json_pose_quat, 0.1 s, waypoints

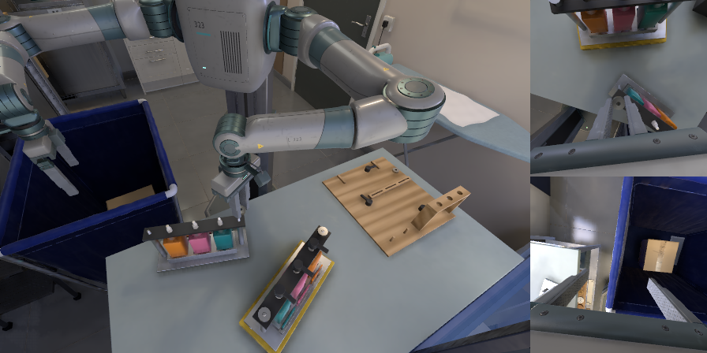R 565 -341 229, 0 0 -100, -70 -71 0, 128. L 518 206 229, 0 0 -100, 96 -30 0, 25. Base. Camera 865 381 789, -64 -20 -74, -30 95 1
{"right": {"position": [0.565, -0.341, 0.229], "rotation": [0.001, 0.925, -0.381, -0.001], "gripper": 0.128}, "left": {"position": [0.518, 0.206, 0.229], "rotation": [0.001, 0.805, 0.594, -0.001], "gripper": 0.025}, "base": [0.000, 0.000, 0.000]}

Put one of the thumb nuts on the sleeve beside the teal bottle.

{"right": {"position": [0.565, -0.340, 0.229]}, "left": {"position": [0.515, 0.196, 0.201], "gripper": 0.020}}
